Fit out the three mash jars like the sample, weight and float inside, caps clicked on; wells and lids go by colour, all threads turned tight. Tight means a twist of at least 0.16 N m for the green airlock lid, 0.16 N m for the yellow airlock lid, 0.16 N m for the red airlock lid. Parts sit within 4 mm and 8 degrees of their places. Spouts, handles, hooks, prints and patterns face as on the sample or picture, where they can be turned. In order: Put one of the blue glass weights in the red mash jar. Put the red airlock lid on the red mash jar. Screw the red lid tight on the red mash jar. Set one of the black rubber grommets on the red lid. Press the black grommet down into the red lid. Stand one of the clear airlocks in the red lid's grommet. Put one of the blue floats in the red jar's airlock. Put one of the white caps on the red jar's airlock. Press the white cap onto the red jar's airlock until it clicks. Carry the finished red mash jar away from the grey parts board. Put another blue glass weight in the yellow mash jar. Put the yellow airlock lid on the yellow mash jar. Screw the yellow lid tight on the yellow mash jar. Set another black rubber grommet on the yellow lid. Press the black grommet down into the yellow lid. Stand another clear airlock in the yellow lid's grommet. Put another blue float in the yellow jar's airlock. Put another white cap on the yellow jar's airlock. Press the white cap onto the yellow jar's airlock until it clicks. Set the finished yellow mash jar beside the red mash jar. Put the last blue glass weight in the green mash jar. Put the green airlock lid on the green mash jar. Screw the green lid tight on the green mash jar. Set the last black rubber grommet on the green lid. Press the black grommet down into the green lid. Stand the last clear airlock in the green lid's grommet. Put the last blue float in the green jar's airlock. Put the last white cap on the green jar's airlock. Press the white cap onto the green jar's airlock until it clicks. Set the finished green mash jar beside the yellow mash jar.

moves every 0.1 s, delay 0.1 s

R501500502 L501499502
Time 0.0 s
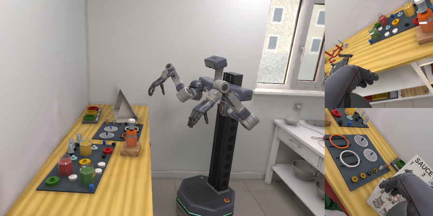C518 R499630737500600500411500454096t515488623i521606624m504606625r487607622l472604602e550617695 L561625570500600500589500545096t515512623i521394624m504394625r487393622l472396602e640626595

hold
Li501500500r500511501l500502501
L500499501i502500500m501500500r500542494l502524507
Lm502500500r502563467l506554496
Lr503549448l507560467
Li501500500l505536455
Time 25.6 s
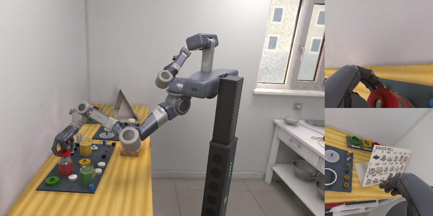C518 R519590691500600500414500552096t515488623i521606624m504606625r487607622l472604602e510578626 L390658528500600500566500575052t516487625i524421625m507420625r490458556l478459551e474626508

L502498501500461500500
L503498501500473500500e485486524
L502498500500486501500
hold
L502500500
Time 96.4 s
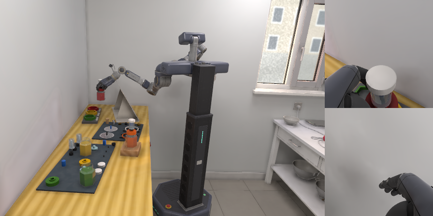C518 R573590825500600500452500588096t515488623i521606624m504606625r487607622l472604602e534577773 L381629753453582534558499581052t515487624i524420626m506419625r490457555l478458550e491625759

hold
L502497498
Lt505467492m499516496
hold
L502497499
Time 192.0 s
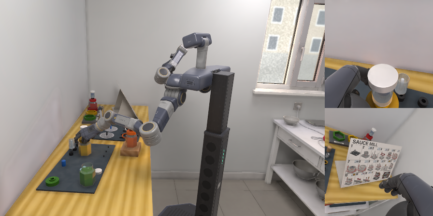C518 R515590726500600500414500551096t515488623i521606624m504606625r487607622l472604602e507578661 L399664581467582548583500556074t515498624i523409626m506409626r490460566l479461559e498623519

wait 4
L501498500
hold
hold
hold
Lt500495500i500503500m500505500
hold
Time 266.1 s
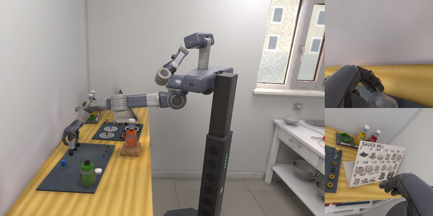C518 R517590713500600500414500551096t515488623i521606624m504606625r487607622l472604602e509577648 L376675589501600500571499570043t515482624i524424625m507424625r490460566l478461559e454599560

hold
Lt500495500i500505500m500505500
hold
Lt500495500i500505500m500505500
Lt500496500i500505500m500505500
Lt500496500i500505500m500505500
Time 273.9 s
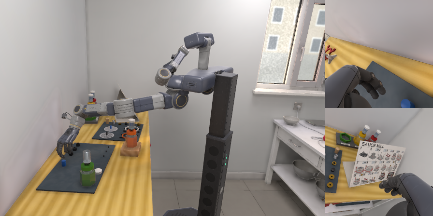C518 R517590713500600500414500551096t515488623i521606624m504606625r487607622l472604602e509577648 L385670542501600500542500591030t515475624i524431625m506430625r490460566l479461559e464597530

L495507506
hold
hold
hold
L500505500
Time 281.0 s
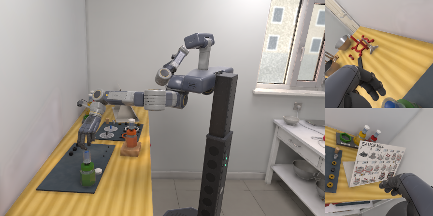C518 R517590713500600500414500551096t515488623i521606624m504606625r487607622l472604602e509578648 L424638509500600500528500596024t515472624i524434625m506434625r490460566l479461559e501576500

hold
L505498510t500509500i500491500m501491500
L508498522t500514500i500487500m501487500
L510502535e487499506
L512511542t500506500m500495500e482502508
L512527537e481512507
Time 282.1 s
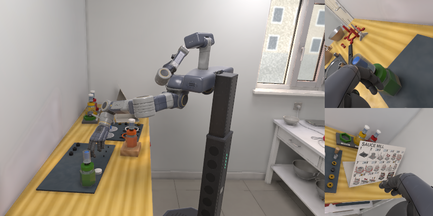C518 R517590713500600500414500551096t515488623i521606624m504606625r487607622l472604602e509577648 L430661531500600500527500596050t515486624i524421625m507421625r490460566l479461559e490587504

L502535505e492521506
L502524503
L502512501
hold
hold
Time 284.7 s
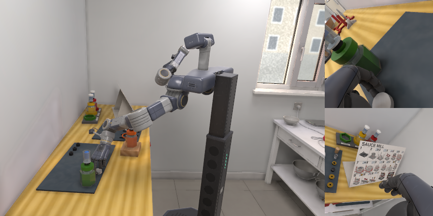C518 R517590713500600500414500551096t515488623i521606624m504606625r487607622l472604602e509578648 L430685533500600500527500596035t515477624i524428625m506428625r491460563l479461557e486601507

L501479500t500486497e500485498
L502465501i500506499m500507498r499500497l500500498
L502454500r499500497l500500498
Re500501501 L501449499t501484496m500508498l500500498e506473496
L500448497t501482496i499507499m499509498r500499498l500499498e506471497
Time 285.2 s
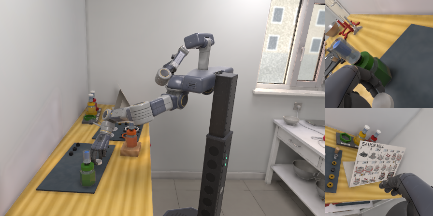C518 R517590713500600500414500551096t515488623i521606624m504606625r487607622l472604602e509578648 L430668533500600500527500596035t515478624i524429625m506428625r490460559l479460553e488593505

L499448494t501480495i499508499m499510497r500499498e509470497
L498449488i499509498m500511496l500499499
L496454478r500499499l500499499
L493461469t501484496i499507498m500510497
L492477462t501485497i499505499m500508498r500498499e517488494
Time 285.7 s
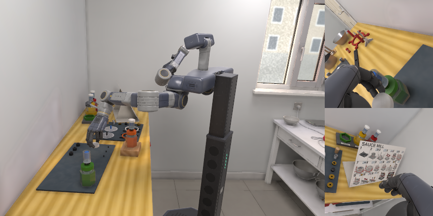C518 R517590713500600500414500551096t515488623i521606624m504606625r487607622l472604602e509578648 L428642525500600500527500596034t515477624i524429625m506428625r490459557l478459551e494578503

L491492460t501486497e513495495
L492501467
L495504478
L499502489499500500500
hold
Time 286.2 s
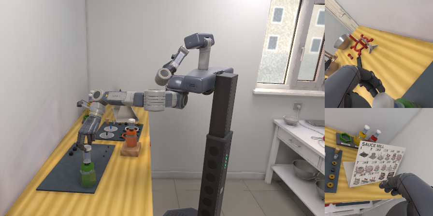C518 R517590713500600500414500551096t515488623i521606624m504606625r487607622l472604602e509578648 L424639509500600500527499596034t515477624i524429625m506428625r490457556l478459551e501576500

hold
hold
hold
hold
L501505501
L501510502
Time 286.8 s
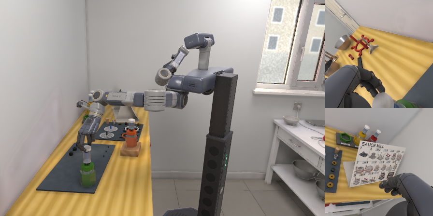C518 R517590713500600500414500551096t515488623i521606624m504606625r487607622l472604602e509578648 L424639508500600500527500596034t515477624i524429625m506428625r490457556l478459551e501576500

L501511502
L501510502
L501506501
hold
Lt501484496i499507499m499509497
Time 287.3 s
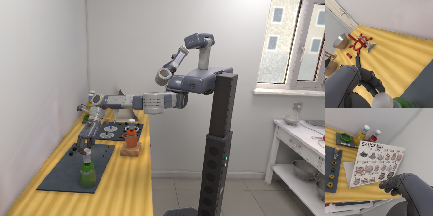C518 R517590713500600500414500551096t515488623i521606624m504606625r487607622l472604602e509578648 L424644509500600500527500596034t515477624i524429625m506428625r490457556l478459551e500579500

L502501500500500500500t501482496m499510497
Lt501486497i499506499m500508498
Lt500495499i500502499m501503499
L502500500t500501500i500499500m501499500
Lt500502500i500497500m500498500
L501498501t500503500i500496500m500497500
L501494501t500504500i500496500m500496500
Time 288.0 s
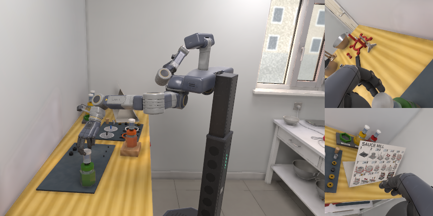C518 R517590713500600500414500551096t515488623i521606624m504606625r487607622l472604602e509578648 L424644509500600500527500596039t515480624i524427625m506426625r490457556l478459551e500579500

L501490500t500505500m500496500r500502504l500500503e501491501
L502489500t500503500i499498500m500498500r500501504l500501503e499492502
L502490501r500502507l501502506
L502494501l500501503
L502497500r500500503l500500503
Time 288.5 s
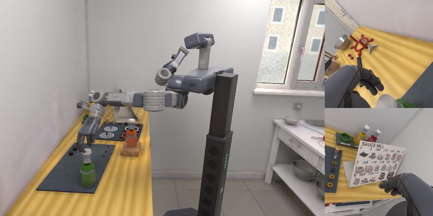C518 R517590713500600500414500551096t515488623i521606624m504606625r487607622l472604602e509578648 L424640509500600500527500596047t515484624i524423625m507422625r490459562l479460556e501577500

Lr500500502l500500502
Lr500500502
Lt500496500i500503500m500504500l501501502
Lt500488500i500511500m500512500r500500501
Lt500488500i500511500m500512500
Lt500489500i500511500m500511500
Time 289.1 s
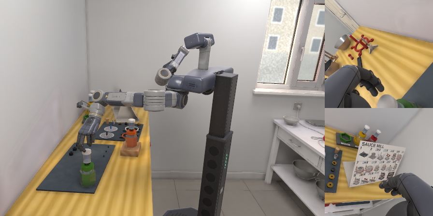C518 R517590713500600500414500551096t515488623i521606624m504606625r487607622l472604602e509578648 L424640509500600500527500596038t515480624i524427625m507427625r490460566l479461559e501576500

Lt500498500i500501500m500501500
Lt501492498i499504499m500504498r500500498l500499499
Lt500499500i500501500m500501500r499500500l500500501
Lt500494498i500504499m500504499r500500499l500500499
Lt499501501i501501501m500501501r500500501l500500501
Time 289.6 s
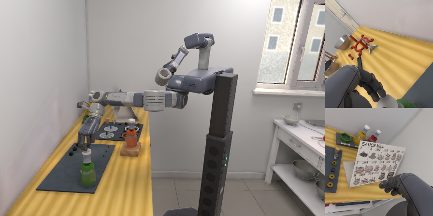C518 R517590713500600500414500551096t515488623i521606624m504606625r487607622l472604602e509578648 L424640509500600500527500596017t516468624i523436625m507437624r490460565l479461559e501576500

Lt500497500i500501500m500501500l501500500
Lt501490497i499504499m499504498r500500498l500500498
Lt500498500i500502500m500501500r500500501l500501500
Lt500494498i500504499m500504499r500500499l500500499
Lt499507502i501498501m500498502r500500501l500500501
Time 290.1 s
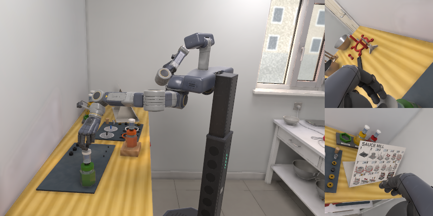C518 R517590713500600500414500551096t515488623i521606624m504606625r487607622l472604602e509578648 L424640509500600500527500596007t516462623i523440625m506441624r490460565l479461559e501576500

Li500498501r500500501
Lm500497501l500500501
hold
L502500500
hold
hold
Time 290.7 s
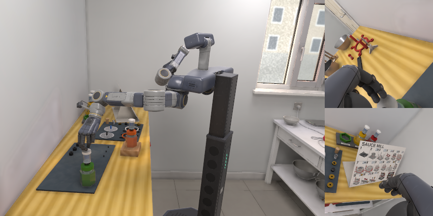C518 R517590713500600500414500551096t515488623i521606624m504606625r487607622l472604602e509578648 L424640509500600500527500596014t515468624i524439626m506439625r490460566l478461559e501577500

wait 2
L502499500
L502503500
L502506501
L502508501
L502510500
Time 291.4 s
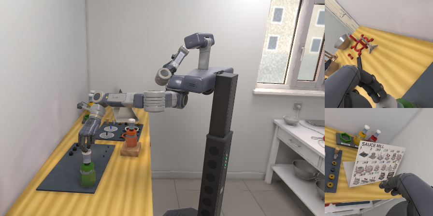C518 R517590713500600500414500551096t515488623i521606624m504606625r487607622l472604602e509578648 L424641509500600499527501596014t515468624i524439626m506439625r490460566l478461559e501577500

L502513500
L501516500
L501516500
L501516500i501499500
Lt501500501m500499501
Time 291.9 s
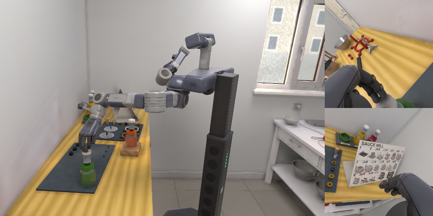C518 R518590714500600500414500551096t515488623i521606624m504606625r487607622l472604602e509578648 L424641509498600499527502596014t515468624i524439625m506439625r490460566l478461559e501578500

hold
L501515499i500499500
L501510499
L501503499t500502500
L501498499i500499500m500499500e500495501
L501494500e501492501
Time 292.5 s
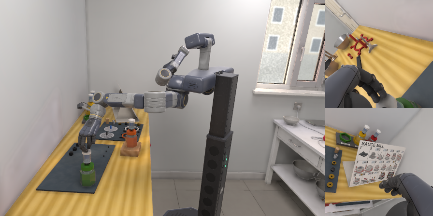C518 R517590713500600500414500551096t515488623i521606624m504606625r487607622l472604602e509578648 L424641509500600500527500596014t515467624i524438625m506439625r490460566l478461559e501578500

L502493501
L503494501
hold
hold
L503498501500497503500t500504500i500496500m500496500
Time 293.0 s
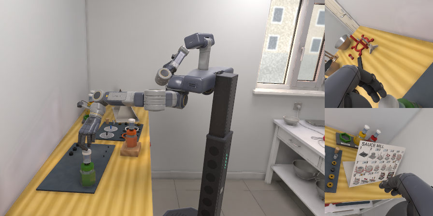C518 R517590713500600500414500551096t515488623i521606624m504606625r487607622l472604602e509578648 L424639509500600500527500596017t515469624i524437625m506437625r490460566l478461559e501576500

L506496502499494506500t500512500i500488500m500488500
L507495502499491509500t500520500i500480500m500480500
L506497502500489510500t500524500i500476500m500476500
L505499502500489510500
L505500501499489510500
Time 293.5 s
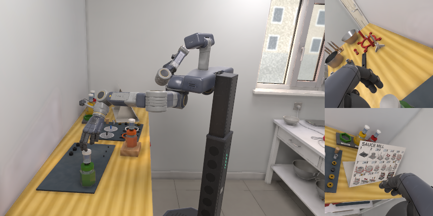C518 R517590713500600500414500551096t515488623i521606624m504606625r487607622l472604602e509578648 L426638510487599498513504599065t515492625i524413625m506413625r490460566l478461559e503577499

L504501501499489511500
L505501501500489511500
L505501502500489510500e498505500
L504501502499489510500e497504500
L504502502499489510500e495506501
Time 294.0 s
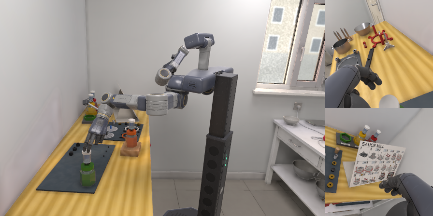C518 R517590713500600500414500551096t515488623i521606624m504606625r487607622l472604602e509578648 L427639510469595492491506599075t515498624i524409625m506409625r490460566l478461559e504580498

L505504502500489511500
L506505502500489511500
L506507502499489510500
L507511503499489510500
L509515504499490510500
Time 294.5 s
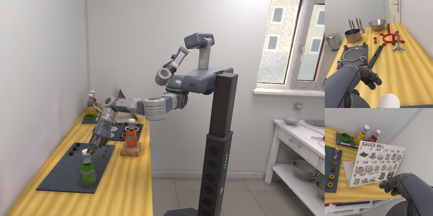C518 R517590713500600500414500551096t515488623i521606624m504606625r487607622l472604602e509578648 L428642511454587482469503595075t515498624i524409625m506409625r490460566l478461559e502585498

L510520505500492508500e495517501
L511524505500494505500e497516501
L510521504500497503500e497513502
L508514503
L505507502
